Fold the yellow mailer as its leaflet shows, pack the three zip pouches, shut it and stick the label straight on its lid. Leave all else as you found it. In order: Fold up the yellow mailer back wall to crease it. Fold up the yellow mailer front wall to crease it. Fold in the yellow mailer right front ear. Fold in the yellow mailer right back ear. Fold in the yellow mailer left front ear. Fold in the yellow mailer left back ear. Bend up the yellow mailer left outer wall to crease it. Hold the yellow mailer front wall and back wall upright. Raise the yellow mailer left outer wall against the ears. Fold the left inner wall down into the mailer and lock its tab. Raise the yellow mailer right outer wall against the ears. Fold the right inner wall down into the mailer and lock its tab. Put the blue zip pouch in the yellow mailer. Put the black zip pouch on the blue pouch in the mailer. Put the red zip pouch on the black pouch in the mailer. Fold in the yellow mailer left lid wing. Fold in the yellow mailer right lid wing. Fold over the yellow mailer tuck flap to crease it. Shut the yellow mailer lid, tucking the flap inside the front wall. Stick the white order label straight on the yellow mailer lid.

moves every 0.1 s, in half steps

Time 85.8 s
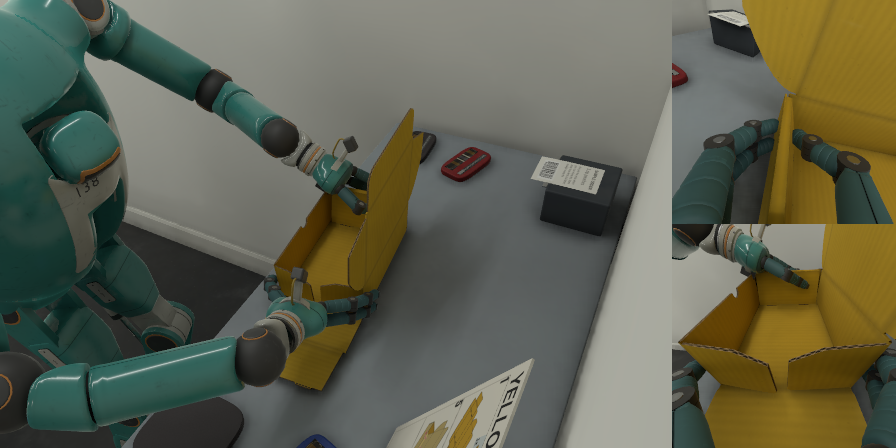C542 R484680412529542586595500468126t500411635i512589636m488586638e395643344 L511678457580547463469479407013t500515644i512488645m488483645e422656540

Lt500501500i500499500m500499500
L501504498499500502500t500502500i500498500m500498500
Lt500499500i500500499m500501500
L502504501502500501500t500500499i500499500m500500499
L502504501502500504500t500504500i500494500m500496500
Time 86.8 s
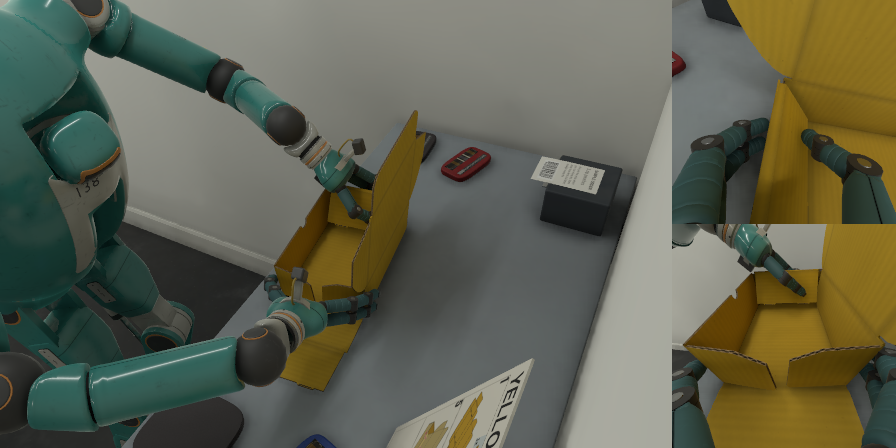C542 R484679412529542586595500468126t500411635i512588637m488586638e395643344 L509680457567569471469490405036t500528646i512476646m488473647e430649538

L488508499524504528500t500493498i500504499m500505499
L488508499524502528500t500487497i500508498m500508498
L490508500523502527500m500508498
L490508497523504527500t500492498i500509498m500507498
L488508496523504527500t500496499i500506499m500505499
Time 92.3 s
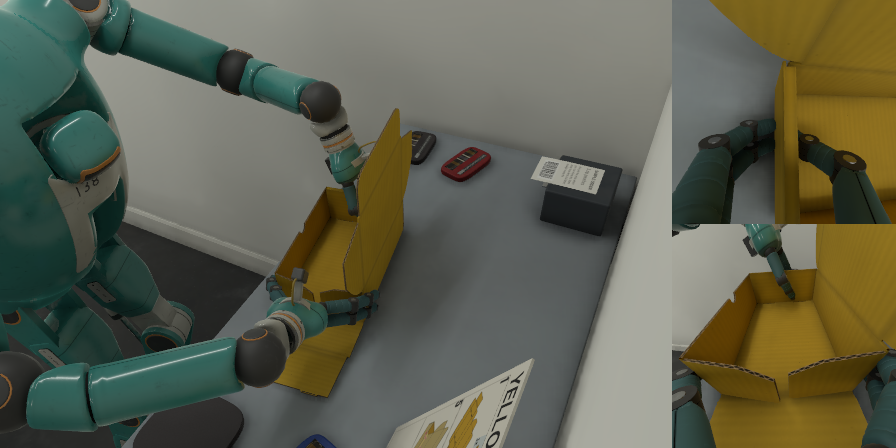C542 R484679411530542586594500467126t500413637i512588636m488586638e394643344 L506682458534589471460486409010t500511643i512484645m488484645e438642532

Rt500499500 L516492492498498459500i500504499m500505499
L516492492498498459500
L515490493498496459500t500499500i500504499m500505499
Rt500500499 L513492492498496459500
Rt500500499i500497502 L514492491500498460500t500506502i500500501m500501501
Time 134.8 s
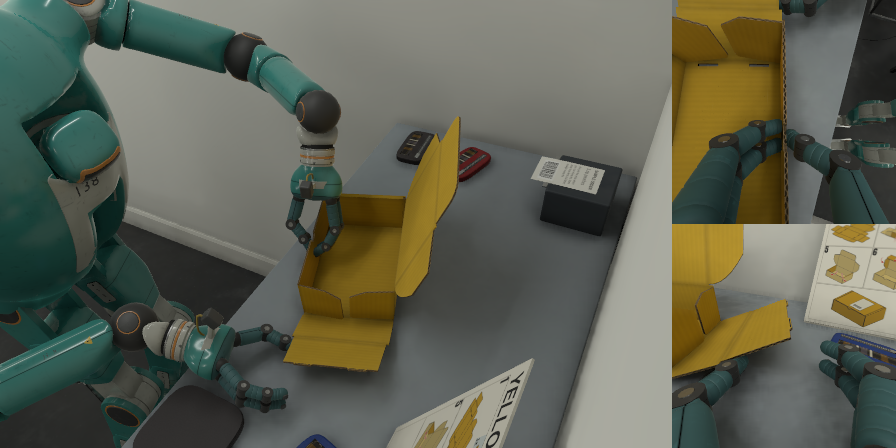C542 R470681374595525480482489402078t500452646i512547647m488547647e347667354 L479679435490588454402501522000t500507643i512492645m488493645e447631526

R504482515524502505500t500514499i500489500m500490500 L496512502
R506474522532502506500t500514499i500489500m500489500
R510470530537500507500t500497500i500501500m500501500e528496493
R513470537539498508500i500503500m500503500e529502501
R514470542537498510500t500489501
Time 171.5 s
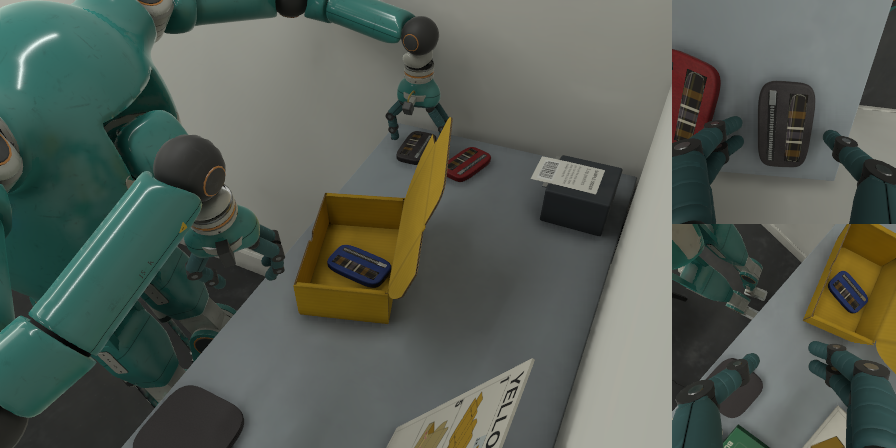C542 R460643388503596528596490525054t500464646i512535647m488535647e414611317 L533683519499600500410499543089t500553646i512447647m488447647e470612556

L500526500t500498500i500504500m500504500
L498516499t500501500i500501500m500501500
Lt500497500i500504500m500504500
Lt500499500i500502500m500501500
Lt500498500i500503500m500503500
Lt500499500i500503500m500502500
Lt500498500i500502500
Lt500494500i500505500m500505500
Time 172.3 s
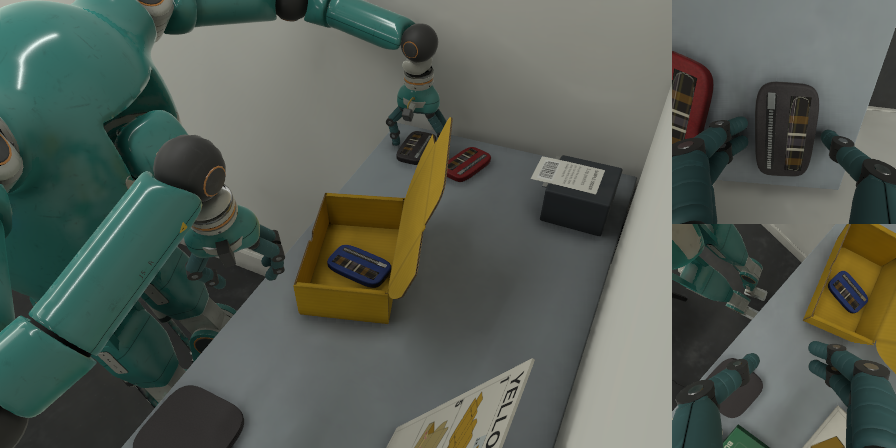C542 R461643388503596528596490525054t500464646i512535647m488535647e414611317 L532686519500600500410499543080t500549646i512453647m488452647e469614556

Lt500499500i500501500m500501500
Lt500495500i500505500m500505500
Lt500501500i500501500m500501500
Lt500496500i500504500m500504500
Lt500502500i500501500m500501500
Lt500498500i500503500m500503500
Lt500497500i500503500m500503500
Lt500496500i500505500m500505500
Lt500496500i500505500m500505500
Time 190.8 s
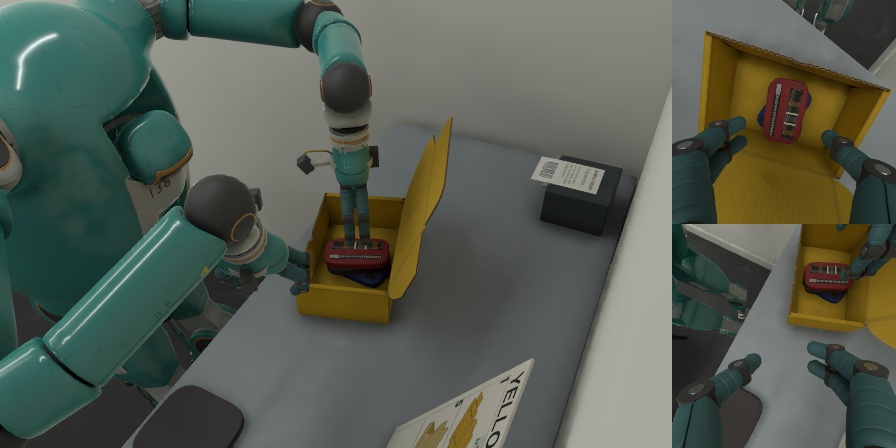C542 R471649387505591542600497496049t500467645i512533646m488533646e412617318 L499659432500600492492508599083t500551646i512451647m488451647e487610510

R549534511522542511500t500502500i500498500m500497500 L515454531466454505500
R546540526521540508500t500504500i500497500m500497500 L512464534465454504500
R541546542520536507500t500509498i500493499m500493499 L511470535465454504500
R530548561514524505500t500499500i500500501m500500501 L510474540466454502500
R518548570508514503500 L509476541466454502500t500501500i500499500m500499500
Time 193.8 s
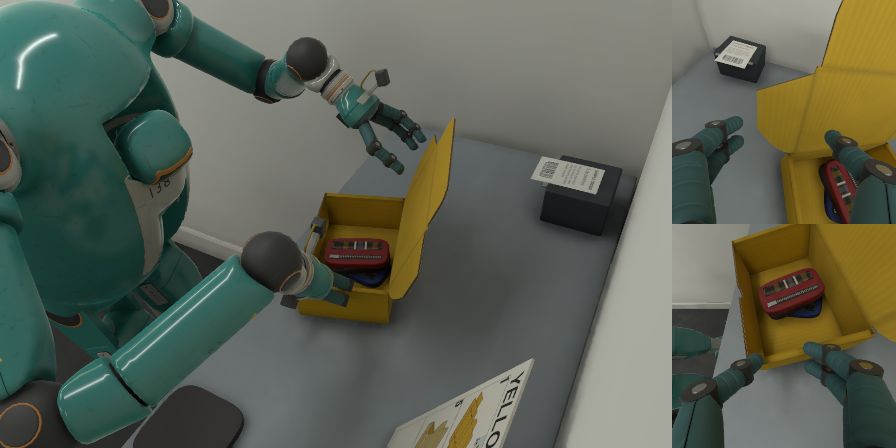C542 R484667403515581557592510462044t500469645i512529646m488530647e415634327 L522650462569562462463485408090t500554646i512448647m488447647e454653541

Rt500500501
L506502499
hold
hold
Ri500507502
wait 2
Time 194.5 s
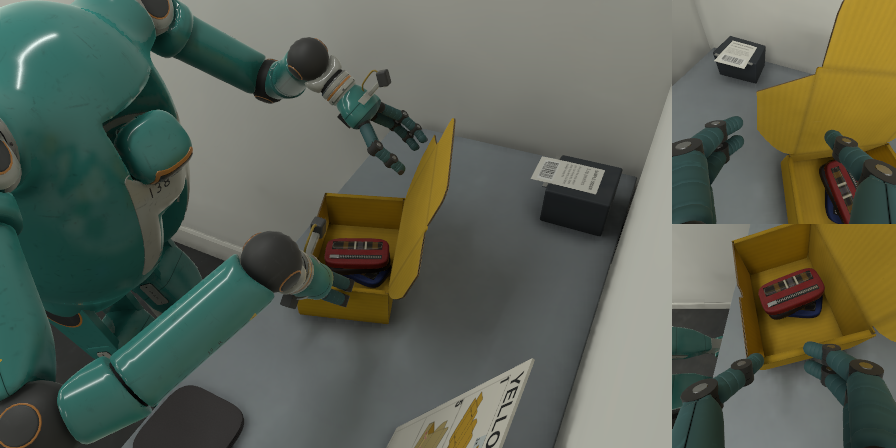C542 R484667403515581557592510462043t500469645i512529646m488530647e415634327 L522650461569562462463485408090t500554646i512448647m488447647e454653541

L524512495491504489500t500501500i500498500m500498500
L543522489482508477500i500499500m500499500
Ri500508501 L539524481482506474500
L524516471486502475500t500498500i500502500m500502500
L507508460491496479500t500494500
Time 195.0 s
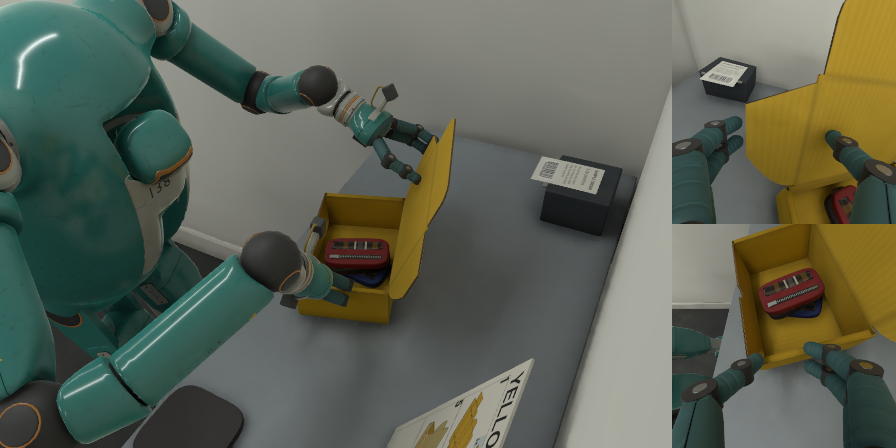C542 R484667403515581557592510462043t500469645i512529646m488530647e415634327 L529654456577542453456482412090t500554646i512447647m488447647e446659540

L492504460495488484500t500498500
L486498472502478487500t500494500i500503500m500503500e476536441
L485498487508470489500t500489500i500509500m500509500
Ri500508502 L484496491511466491500t500482499i500514500m500515500
L484496491514464495500
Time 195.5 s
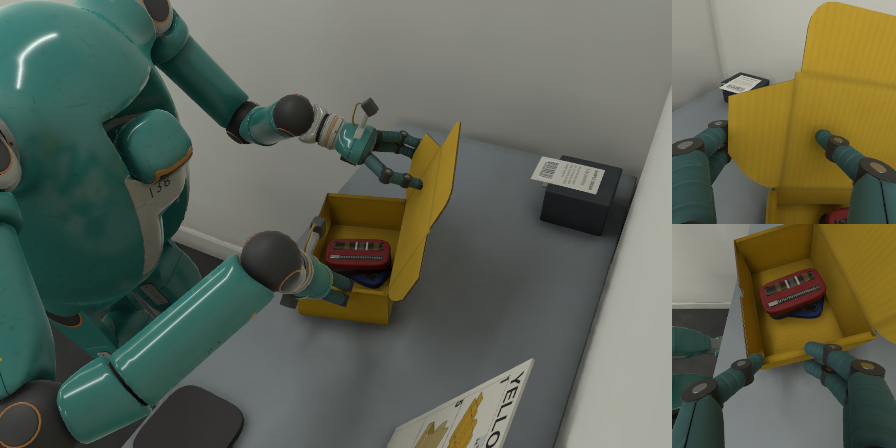C542 R484667403515581557592510462044t500469645i512530646m488530647e415634327 L526653452590534475476491403070t500540646i512453647m488453647e440668524

L482496487514464498500t500490499i500511500m500511500
L483496483513464502500t500498500i500506500e504504416
L484496481514464505500t500504500i500502500m500502500e513496415
L484494478514464508500t500507500e516490410
L484496474513464509500t500512500i500495500m500496500e516484407
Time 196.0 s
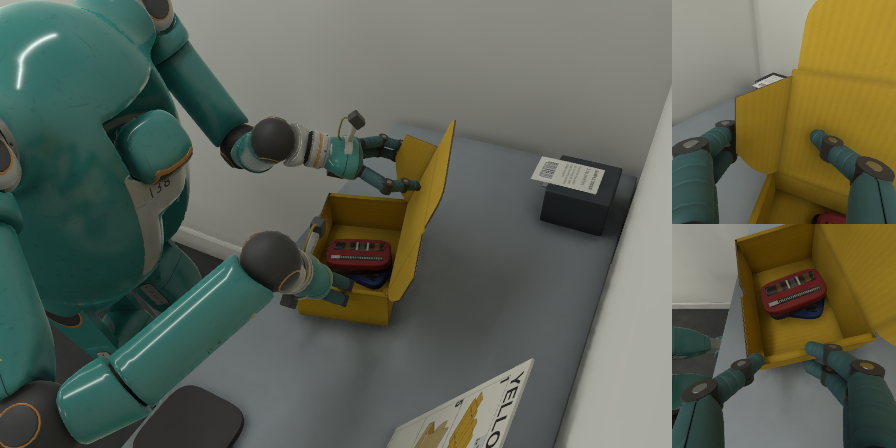C542 R484667403515581557592510462044t500469645i512531647m488530647e415634327 L521651449592538509508503400064t500539645i512459647m488458647e440669503

L485494469510464510500t500507500i500498500m500499500e514476409
Ri500507502 L490496473507472508500t500506500i500497500m500499500e507478423
L493498475505482506500t500500501i500500499m500500499e499484440
Ri500506501 L495502479504488505500t500494500i500504500m500504500
L500502480500492503500t500487499i500510500m500510500
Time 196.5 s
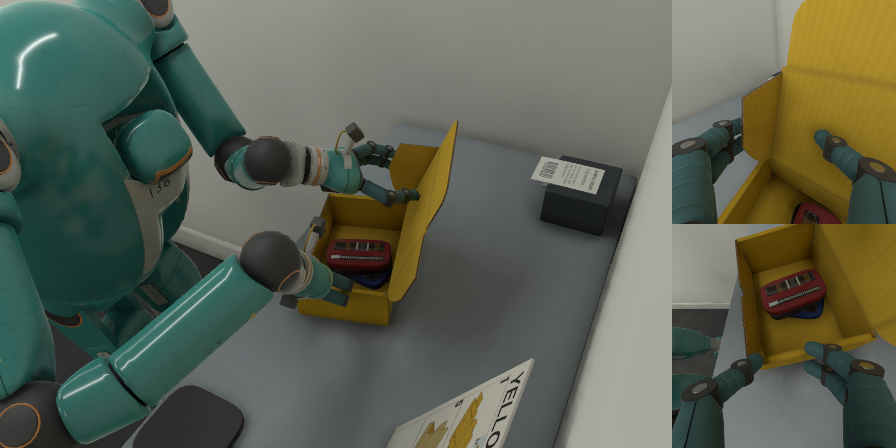C542 R484667403515581557592510462044t500469645i512530647m488530647e415634327 L518650443586542528527509404068t500541646i512457646m488455647e441665485

L500502483499494502500t500478496i500517499m500518499
L497500488t500474493i500521497m500523497
L485494511495508504500t500506501i500499500m500503500e472516502
L473484537489520505500t500514503i500494501e453532527
L464480553488526503500i500490501m500492501
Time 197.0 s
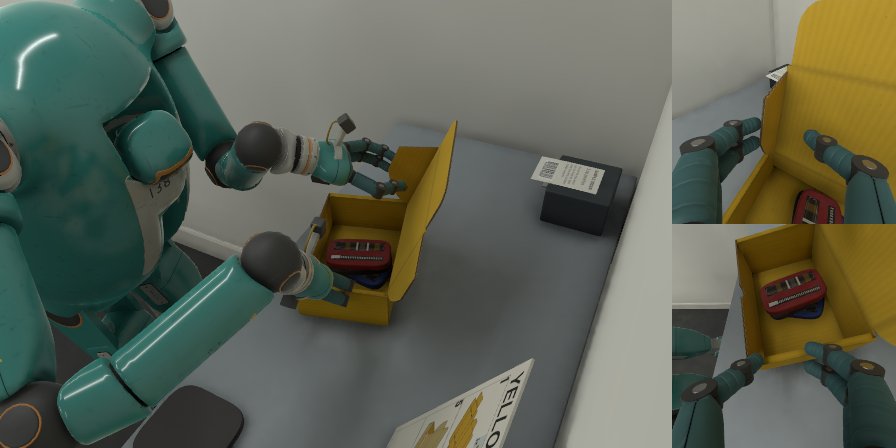C542 R484667403515581557592510462044t500469645i512530647m488530647e415634327 L514648446587545519519504402051t500533645i512466647m488465647e436667484

L466482557489524502500t500506501i500498500m500498500
L474490560494514501500t500504500i500497500m500497500
L480492565498506499500t500505500i500496500m500496500
L483492567501496496500e485514548
L484494563502490494500t500503500m500498500e487510542
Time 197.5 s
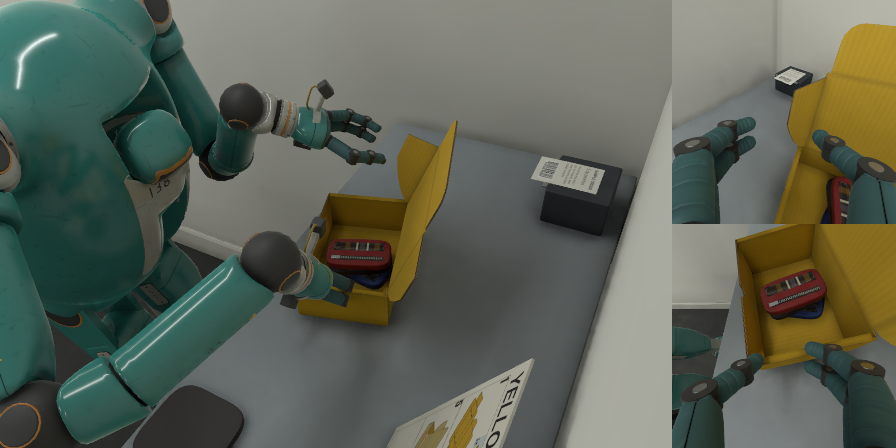C542 R484667403515581557592510462044t500469645i512530646m488530647e415634327 L507645463589544511512500401063t500541645i512461647m488460647e429673499

Rt500499501 L490498537
Ri500505502
L503500500
L504500498503500500500
hold
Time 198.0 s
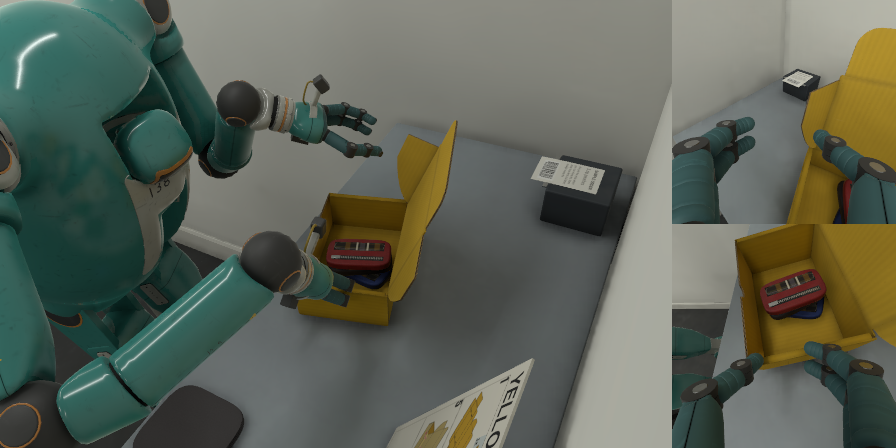C542 R484667403515581557592510462044t500468646i512530647m488530647e415634327 L506644466589543513514502401064t500541645i512460647m488460647e428674502

Ri500506501 L505504496501504498500t500499500i500501500m500501500
L522520484508522496500
L541538471518540493500
L544540470520550493500t500496500i500503500m500503500e514494592
L538534476519554494500t500498500i500502500m500502500e523486601
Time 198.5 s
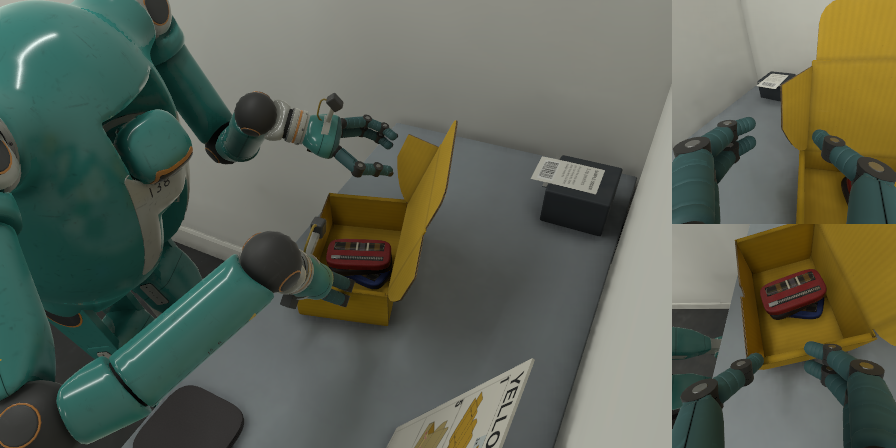C542 R484667403515581557592510462044t500469646i512530647m488530647e415634327 L514651460592538491485513402060t500539645i512462647m488462647e429674514

L529524484518558499500t500495500i500504500m500504500e528474604
Rt500500501 L520518493518558503500t500499500i500501500m500501500e534462606
Rt500500501 L514508498516556505500t500496500i500503500m500503500e544448606
Rt500501500 L508504503516556509500t500499500i500501500m500501500e549434605
Rt500500501i500505501 L506498509517556515500e556418600
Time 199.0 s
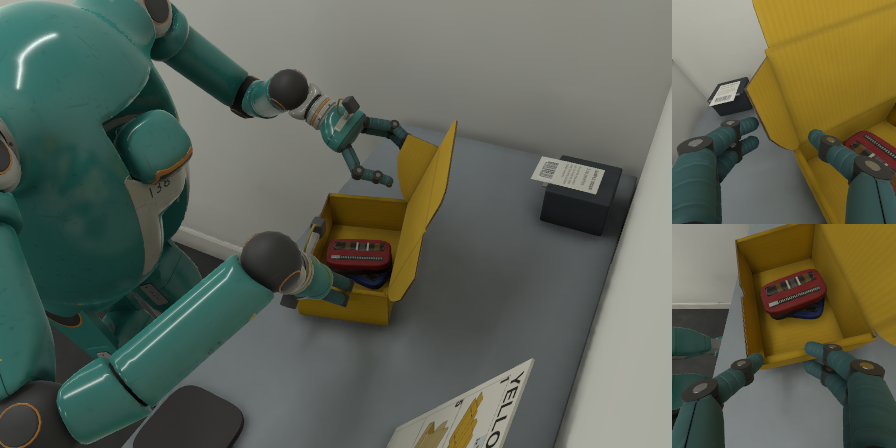C542 R484667403515581557592510462044t500469646i512530647m488530647e415634327 L517654458575546453438526426054t500536645i512465647m488465647e439662542

Rt500499500 L505494514517554517500t500499500e559406588
Rt500500501 L508496516518552523500t500499500i500501500m500501500
Rt500500501 L515498521517550527500
Rt500500501 L525496523515548531500t500496500i500503500m500503500
L533498526514546535500t500498500
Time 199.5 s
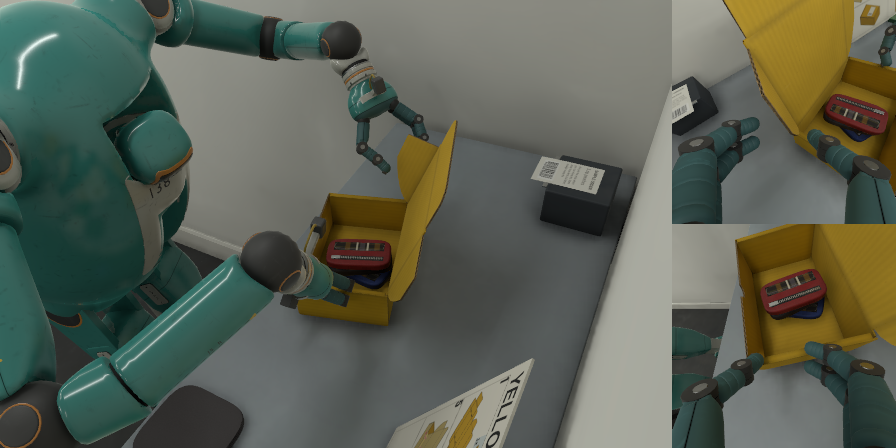C542 R484667403515581557592510462044t500469646i512530647m488530647e415634327 L521653464536568436408516465051t500534646i512466647m488466647e455637558

L540502530513546537500t500496499i500504499m500504499
Rt500501500 L543506529510544537500t500499500i500502500m500502500
Rt500501500 L546508526506540536500t500496500i500502500m500502500
Rt500501500 L547508524505534534500t500501500
Rt500500501i500504501 L541510522504528528500t500499500
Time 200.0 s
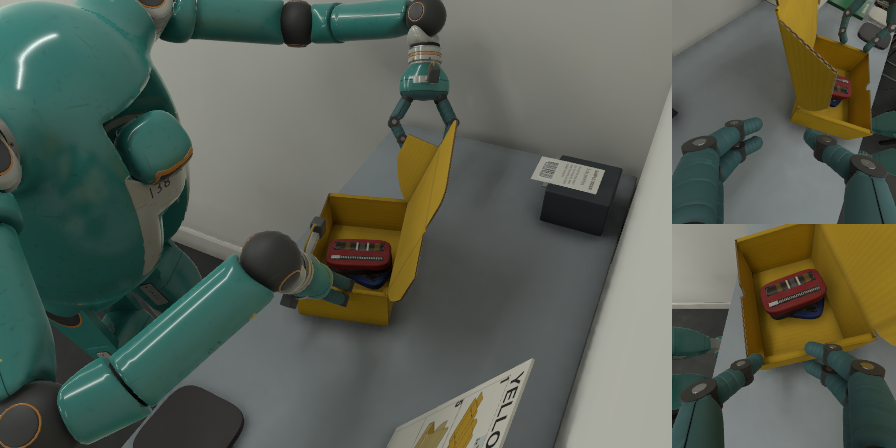C542 R484667403515581557592510462044t500469645i512530646m488530647e415634327 L531654471489576436401486501045t500531645i512469646m488469647e472624546

L531510518502522521500t500496499i500504499m500504499
L524510515503516517500t500499500i500501500m500501500
L522508514502512514500i500501500m500501500
L522508514501512516500t500502501
L522510514501512516500
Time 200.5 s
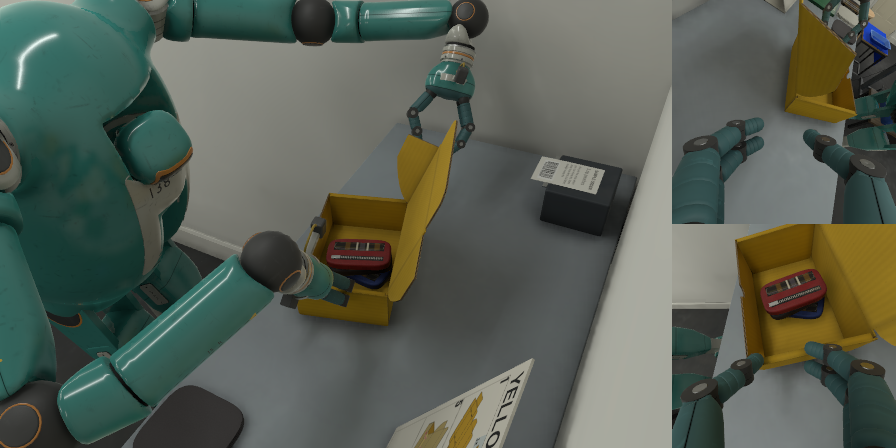C542 R484667403515581557592510462044t500469646i512530647m488530647e415634327 L537656475468573440406471516043t500530645i512470646m488470646e482617529

L510508500497510515500t500498500i500501500m500501500
L489508475488504516500t500494499i500504500m500504500
L475512450479498515500t500499500i500501500m500501500
L474516431475492511500t500501500
L474512431471494509500
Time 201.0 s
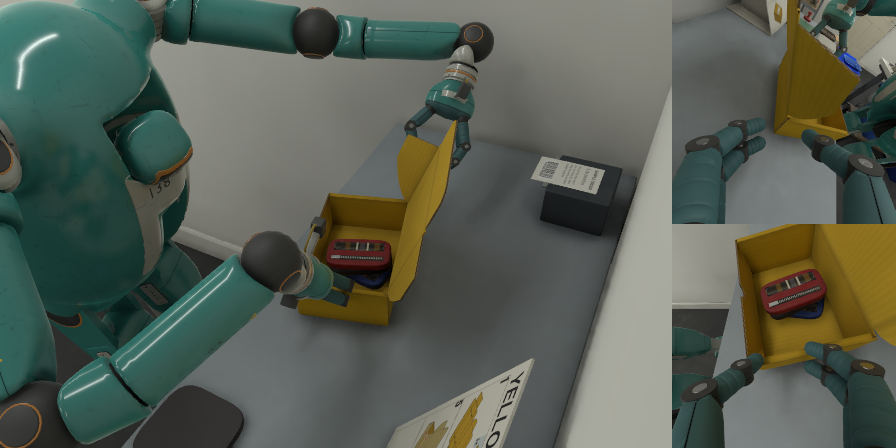C542 R484667403515581557592510462044t500469646i512530647m488530647e415634327 L533658466459560431410463521039t500528645i512472646m488472646e483619520

L470502443471506509500
Rt500501500 L471494454475510507500
L477488456481506506500
L483490458486502505500t500498500i500501500m500501500
Rt500501500 L488494459490500503500t500495499i500504499m500504499
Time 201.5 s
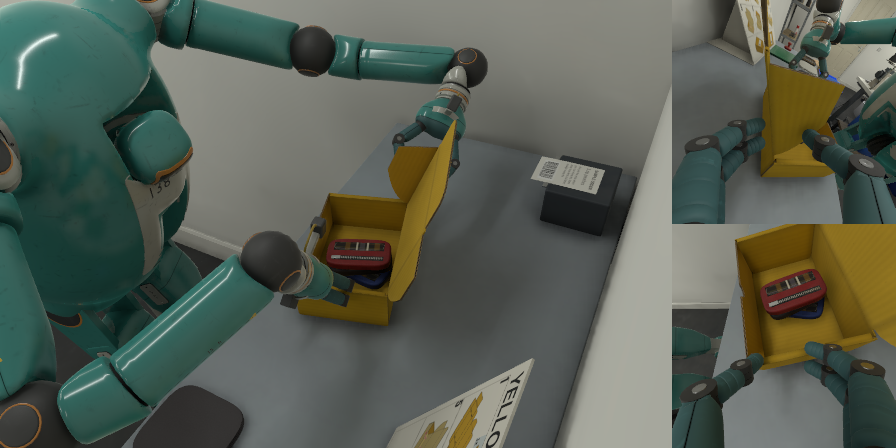C542 R484667403515581557592510462044t500469645i512530646m488530647e415634327 L525656452453542422413463533039t500528645i512472646m488472646e481626517

Ri500503501 L494498461493500502500t500488497i500509498m500509498
L497502463495498504500t500479493i500516496m500516496
L500504473t500486496i500511498m500511498
Rt500501501i500503502 L502504484499496502500i500509499m500508499
L504502491500494500500t500494499i500508499m500507499
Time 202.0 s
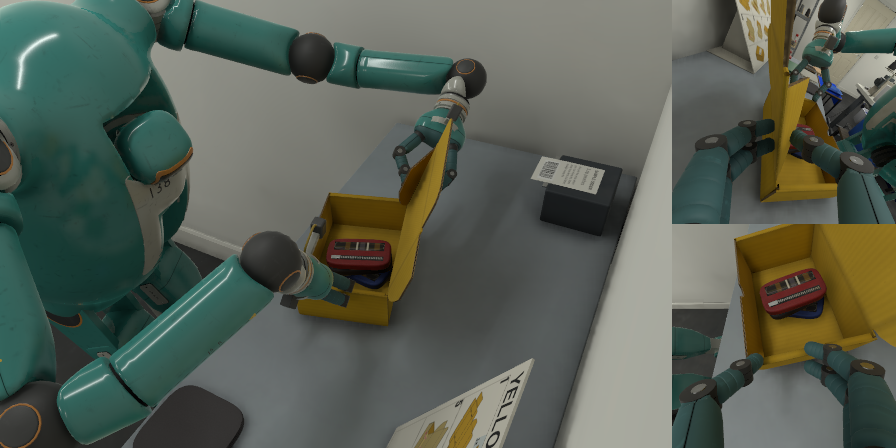C542 R484667403515581557592510462045t500468645i512530646m488530647e415634327 L524656445454538420413463532013t500514642i512484644m488484644e481628514

L505502494500494500500t500493499i500508499m500508499
L505500496500494500500t500492498i500508498m500508498
Ri500504501 L505500496500494500500t500490497i500508498m500508498
L505500496500494500500t500490496i500508498m500508498
L505500496503494500500t500490496i500508498m500508498
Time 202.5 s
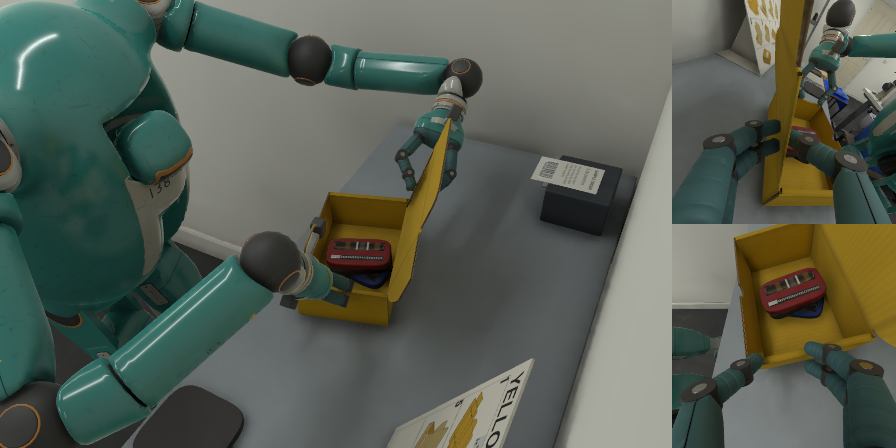C542 R484667403515581557592510462044t500469645i512530647m488530647e415634327 L525656444459539418411463527003t500509642i512490644m488490643e479631516

Rt500502501 L505500496503494500500t500490496i500508498m500509498
L505500494500494500500t500489496
L505500494500494500500i500508497m500509497
L505500494500494500500t500487495i500510497m500511496
Rt500501500 L504500495500494500500t500485493i500512495m500513495
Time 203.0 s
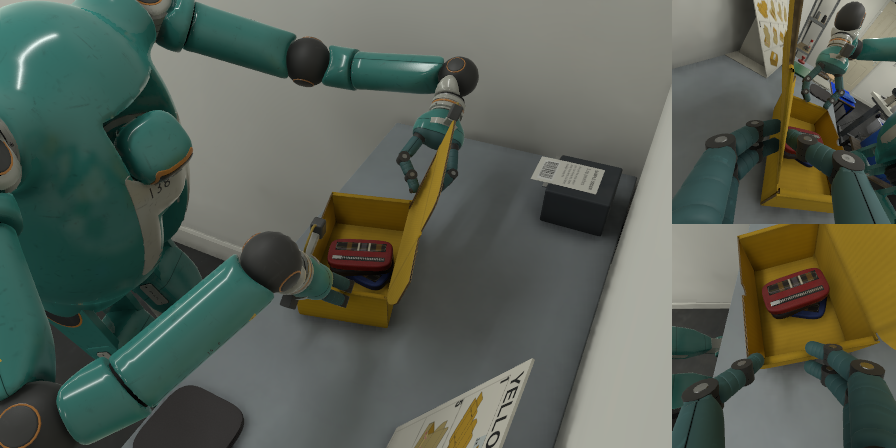C542 R484667403514581557592510462045t500469646i512532647m488530647e415634327 L526656443464540416409463522002t500509643i512490645m488490645e478632518

L503502500499496502500t500489495i500509496m500511496
Ri500501500 Lt500488495i500511496m500513495
L502500501t500487494i500512495m500514494
Ri500500499 L500498503t500493497i500506498m500507497
L499500504t500500499i500500499m500500499
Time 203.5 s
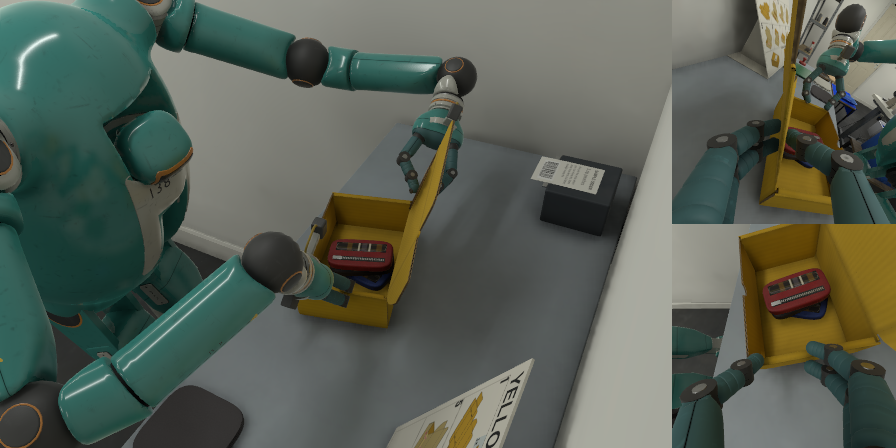C542 R484668403514581557592511462045t500469645i512532647m488530647e416634327 L526656443464539415409463521002t500509643i512490645m488489645e478633519

Ri500499500 L499500504t500501500i500499500m500499500
Rt500501501i500499500 L501500506497500500500t500502500i500498500m500499500
Lt500500499i500500499
Ri500498500 L500500503t500500499i500499499m500500499
L499500504t500506500i500494500m500495500
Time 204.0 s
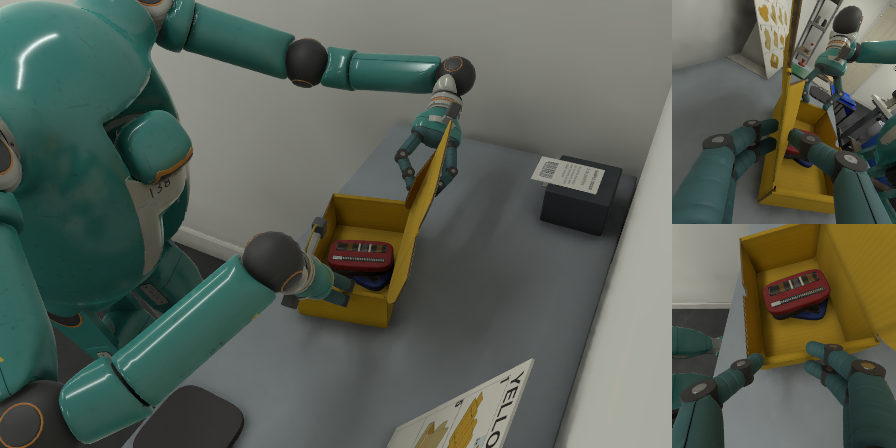C542 R484668403514581557592511462045t500469645i512532647m488530647e416634327 L526655444464538415409463521010t500512644i512486645m488485646e477634520

L499500504t500509501i500492500m500493500
Rt500501501i500498499 L501500508t500513501i500489500m500490500
Ri500498499 L502502514t500512501i500493501
L503502520t500513501i500494501m500494501
Ri500500501 L505502524t500510501
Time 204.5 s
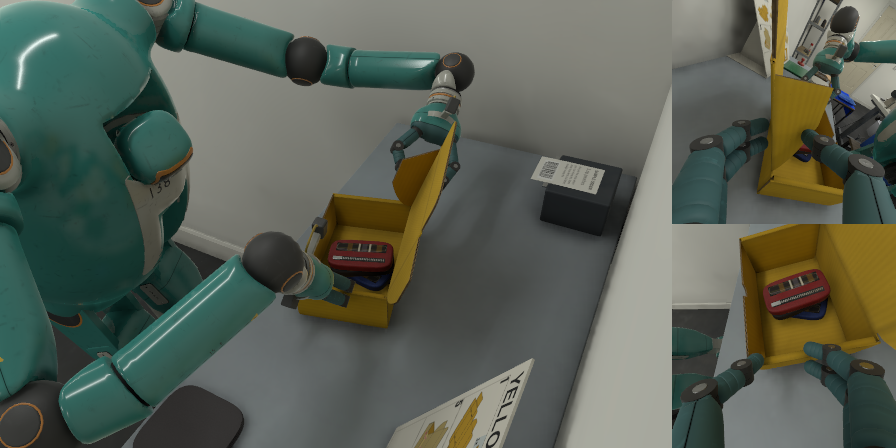C542 R484668403514581557592511462043t500469645i512529646m488530647e416634327 L526655448464538415410463521037t500529645i512475646m488475646e477634522

Ri500501501 L506500526t500510501i500495501m500496501
L506500526t500502500i500496500
L510502544t500499500i500495500m500496500e499488522
Rt500500502 L521502573499498502500t500497500e504478525
L521500570
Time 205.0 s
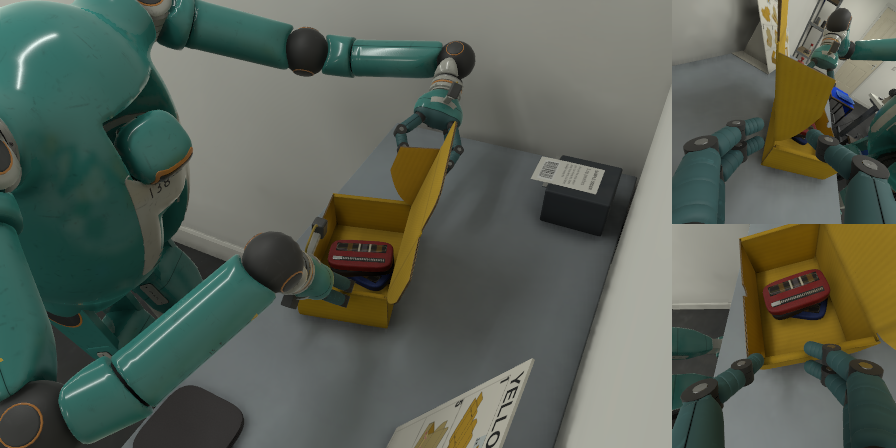C542 R484668403514581557592511462044t500469646i512530647m488530647e416634327 L529655461465538414409463520046t500533646i512470647m488470647e477631527

L510502537
Rt500500501 Lt500499500
hold
hold
R497508500i500500499 L480500510513502492500
R497492500 L457502521525502483500
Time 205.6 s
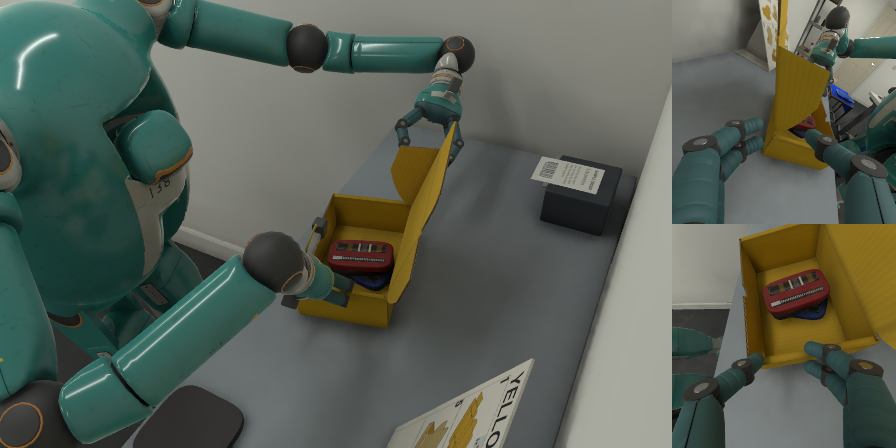C542 R484667403514581557592511462044t500469646i512530647m488530647e416634327 L528655464465541416409464520045t500532646i512469647m488470647e476631531

R497476498497498498500 L443502528529500481500
R491462471t500500499 L433500528531500478500
R483458438498502499500t500501499i500499501m500499500 L424502526533500475500
R483462428498510499500t500498499i500502501m500502500 L417510511536500474500
R488466435500520497500t500500499i500500501m500500499 L413516493536498474500
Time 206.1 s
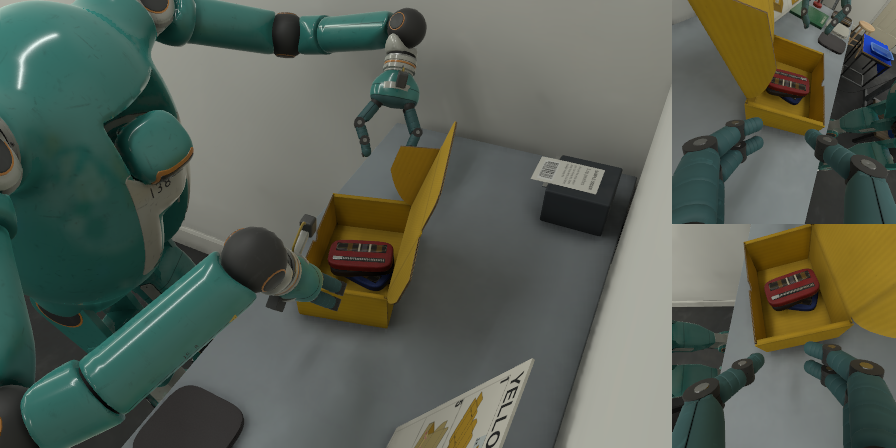C542 R481658393516582555591509459043t500469646i512530647m488530647e410627321 L510657471478571433403480511045t500532646i512469647m488470647e464632553

R503472452501530498500t500494500i500506500m500506500 L430528466528498478500
R518480471502538497500t500499500i500501500m500501500 L457538437517498487500
R531488488502544497500t500492500i500508499m500508500 L480544439506500495500
R538490498502548497500t500498500i500502500m500502500 L494544468
R541490505504550495500t500491500i500508500m500508500 L498540493
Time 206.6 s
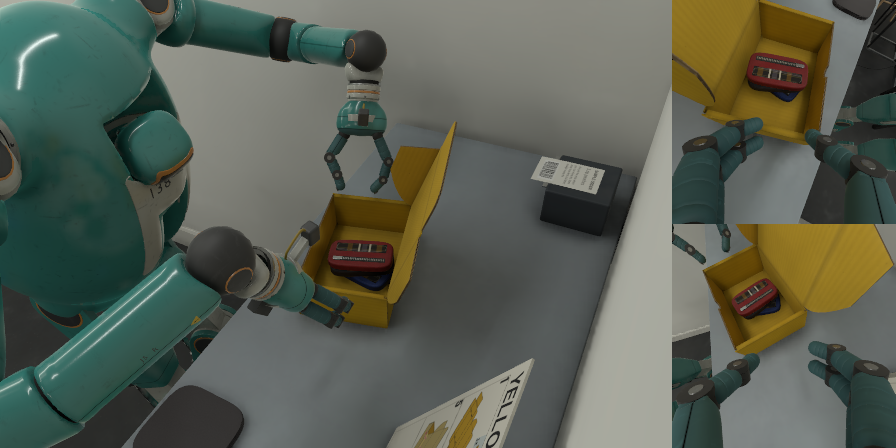C542 R487653385537580547571508430055t500463646i512536647m488535647e405624318 L500666461488582444401491507045t500532646i512469647m488470647e463635551

R542490511505552494500t500497500i500502500m500502500 L499532502
R542494513505552496500t500492500i500508500m500509500 L499522502
R544496515505554496500t500498500i500502500m500503500 L499522502
R544496515505554496500t500492500i500509500m500509500 Li500501500
R541494518506554495500t500496500i500502500m500502500
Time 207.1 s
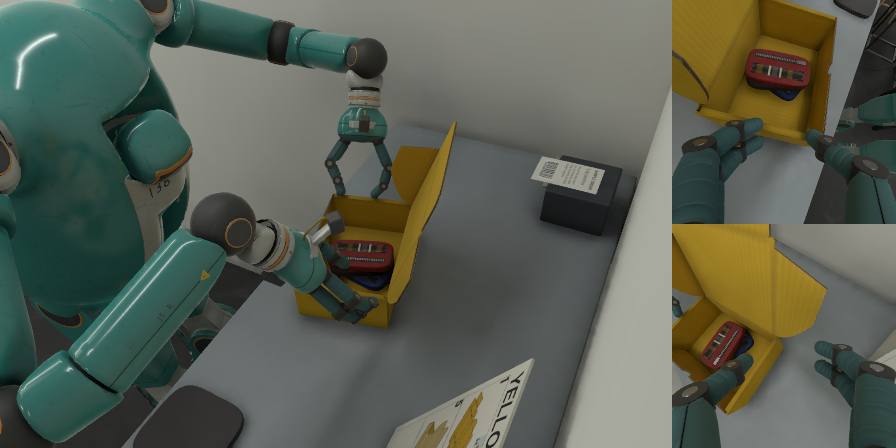C542 R498650388559576527530510405068t500457646i512542647m488542647e413630323 L500668460488581443401490507046t500532645i512470646m488470647e462636551

R540494520506554495500t500491500i500509500m500508500 Lm500501499
R538496523506554495500t500492500i500509500m500509500 Lt500496500i500503500m500504499
R530496517505542496500t500493500 Lt500492499i500505500m500506499
R514498508
hold
